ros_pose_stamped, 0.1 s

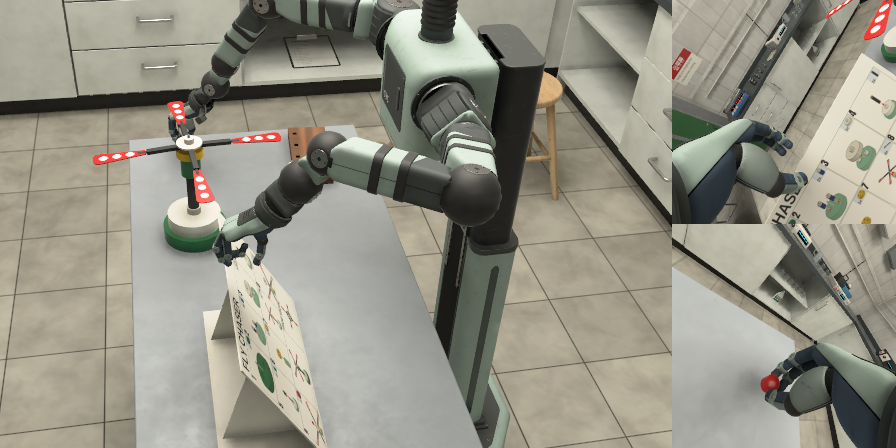R 531 -501 49, -1 0 -100, 86 -52 -1, 10, tips 12 25 104, 20 51 106, 5 43 104, -8 35 50. L 470 319 320, 1 1 -100, -97 26 -1, 34, tips 12 -16 105, 20 -62 106, 5 -63 105, -8 -33 56. Base. Camera 588 1469 1292, -19 -77 -61, -98 21 4
right_pose: {position: {x: 0.5314, y: -0.5007, z: 0.0489}, orientation: {x: -0.871, y: -0.492, z: 0.002, w: 0.002}}
right_gripper: {position: 0.0097}
right_thumb: {thumb_x: 0.0116, thumb_y: 0.0250, thumb_z: 0.1043}
right_index: {index_x: 0.0203, index_y: 0.0512, index_z: 0.1058}
right_middle: {middle_x: 0.0046, middle_y: 0.0433, middle_z: 0.1037}
right_ring: {ring_x: -0.0079, ring_y: 0.0346, ring_z: 0.0499}
left_pose: {position: {x: 0.4700, y: 0.3192, z: 0.3197}, orientation: {x: -0.609, y: 0.793, z: 0.000, w: 0.005}}
left_gripper: {position: 0.0341}
left_thumb: {thumb_x: 0.0124, thumb_y: -0.0161, thumb_z: 0.1046}
left_index: {index_x: 0.0197, index_y: -0.0625, index_z: 0.1056}
left_middle: {middle_x: 0.0049, middle_y: -0.0630, middle_z: 0.1055}
left_ring: {ring_x: -0.0080, ring_y: -0.0335, ring_z: 0.0557}
base: {forward: 0.0000, left: 0.0000, turn_left: 0.000}

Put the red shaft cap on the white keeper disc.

right_pose: {position: {x: 0.5100, y: -0.4765, z: 0.0743}, orientation: {x: -0.856, y: -0.517, z: 0.003, w: 0.003}}
right_gripper: {position: 0.0000}
right_thumb: {thumb_x: 0.0133, thumb_y: 0.0315, thumb_z: 0.1032}
right_index: {index_x: 0.0193, index_y: 0.0458, index_z: 0.1041}
right_middle: {middle_x: 0.0047, middle_y: 0.0430, middle_z: 0.1035}
right_ring: {ring_x: -0.0079, ring_y: 0.0348, ring_z: 0.0492}
left_pose: {position: {x: 0.4697, y: 0.3194, z: 0.3198}, orientation: {x: -0.609, y: 0.793, z: -0.001, w: 0.005}}
left_gripper: {position: 0.0344}
left_thumb: {thumb_x: 0.0123, thumb_y: -0.0154, thumb_z: 0.1050}
left_index: {index_x: 0.0197, index_y: -0.0626, index_z: 0.1057}
left_middle: {middle_x: 0.0049, middle_y: -0.0631, middle_z: 0.1055}
left_ring: {ring_x: -0.0080, ring_y: -0.0335, ring_z: 0.0558}
base: {forward: 0.0000, left: -0.0002, turn_left: 0.000}
